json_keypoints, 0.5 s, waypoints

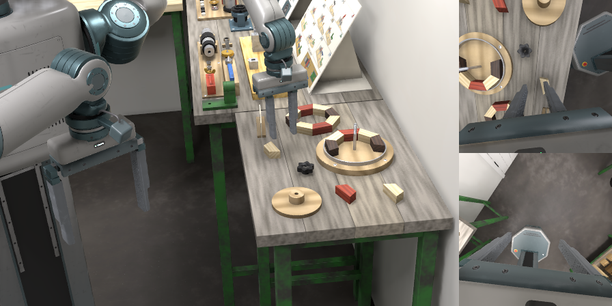R 441 -8 1080, 0 0 -100, 0 -100 0, 128. L 120 632 872, 2 3 -100, -32 -95 -3, 43. Base. Camera 1359 -376 1760, -71 48 -51, 59 81 -6
{"right": {"points": [441.7, -8.3, 1200.3, 441.5, 65.5, 1080.2, 441.5, -82.5, 1080.4]}, "left": {"points": [117.5, 629.3, 992.2, 109.4, 602.4, 871.4, 129.7, 662.4, 873.3]}, "base": [0.0, 0.0, 0.000]}

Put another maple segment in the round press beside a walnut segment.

{"right": {"points": [441.9, -8.1, 1200.1, 441.8, 65.8, 1080.1, 441.8, -82.2, 1080.2]}, "left": {"points": [95.0, 610.8, 983.0, 86.7, 579.8, 863.1, 103.4, 641.0, 862.9]}}
